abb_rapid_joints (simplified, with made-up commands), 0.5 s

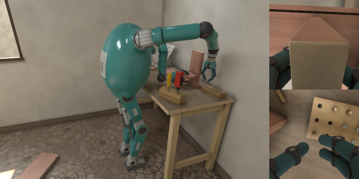R joints 100 54 -113 78 113 -58 101, 542 -257 873, 2 2 -100, 40 -92 -2, 14, tips 0 -16 146, 12 15 147, -12 15 147. L joints 102 -18 -141 82 -154 100 -21, 470 -100 862, 100 -10 0, 0 1 -100, 11, tips 0 14 144, 12 -14 146, -12 -14 145. Torso joints 485. Base. Camera -434 -1179 1325, 34 85 -41, 93 -37 1
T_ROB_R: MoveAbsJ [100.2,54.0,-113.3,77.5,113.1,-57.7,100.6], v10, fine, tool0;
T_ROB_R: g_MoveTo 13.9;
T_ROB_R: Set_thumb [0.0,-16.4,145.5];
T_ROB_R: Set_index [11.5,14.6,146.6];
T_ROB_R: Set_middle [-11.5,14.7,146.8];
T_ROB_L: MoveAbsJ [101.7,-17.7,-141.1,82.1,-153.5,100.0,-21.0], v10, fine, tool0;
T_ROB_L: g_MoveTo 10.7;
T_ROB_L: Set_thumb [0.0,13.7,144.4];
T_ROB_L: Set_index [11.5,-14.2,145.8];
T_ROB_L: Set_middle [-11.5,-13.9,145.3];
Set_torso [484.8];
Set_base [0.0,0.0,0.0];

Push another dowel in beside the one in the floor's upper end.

T_ROB_R: MoveAbsJ [98.0,52.7,-113.7,77.2,111.6,-56.7,100.7], v60, fine, tool0;
T_ROB_R: Set_thumb [0.0,-16.0,145.5];
T_ROB_R: Set_index [11.5,14.4,146.9];
T_ROB_R: Set_middle [-11.5,14.7,146.6];
T_ROB_L: MoveAbsJ [101.6,-17.8,-141.1,81.9,-153.5,100.0,-21.0], v10, fine, tool0;
T_ROB_L: g_MoveTo 0.0;
T_ROB_L: Set_thumb [0.0,-25.5,116.8];
T_ROB_L: Set_index [11.5,21.8,123.8];
T_ROB_L: Set_middle [-11.5,23.0,120.4];
Set_base [0.0,-0.1,0.0];
